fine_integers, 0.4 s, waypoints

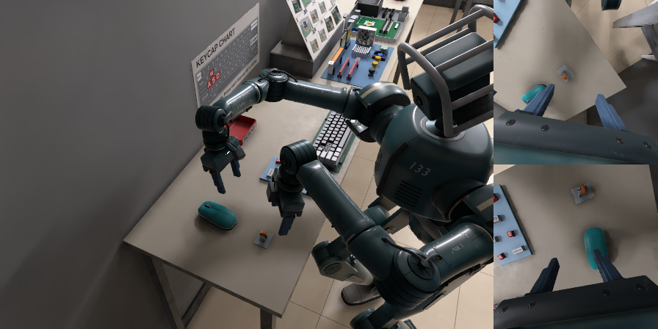R 518 -188 119, -12 14 -98, 80 61 -1, 64. L 444 -1 153, 13 -8 -99, 18 98 -6, 76. Base. Camera 691 535 916, -21 -68 -70, -94 33 -3
51809,-18792,11899,-13174,-26595,-1155,6355,44398,-70,15295,2699,29880,-1039,7600,0,0,0

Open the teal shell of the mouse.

53884,-18910,10926,-13206,-26664,-1184,554,47808,-4749,12483,5485,27784,-2225,7600,-20,2,0
